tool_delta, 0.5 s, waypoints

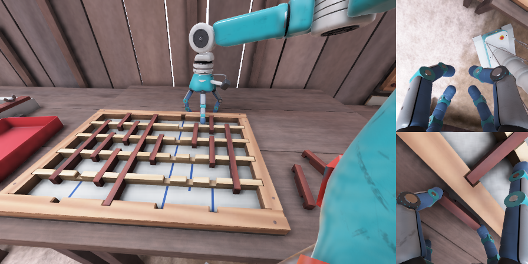R 15 255 449, -1 99 -11, -100 -1 0, 72, tips 0 -43 123, 86 0 117, 0 42 123, -84 0 118. L -435 51 -65, 1 100 -1, 39 0 92, 31, tips 0 22 123, 22 0 123, 0 -22 123, -22 0 123. Base. Head -43 38. Camera 277, 0 61 79, 100 0 0

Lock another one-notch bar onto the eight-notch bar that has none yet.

R481507489500500500485t500511498i500500500m500486497r505500503 L500500500500500500501t500501499i500500500m500500500r500500500 B500500500
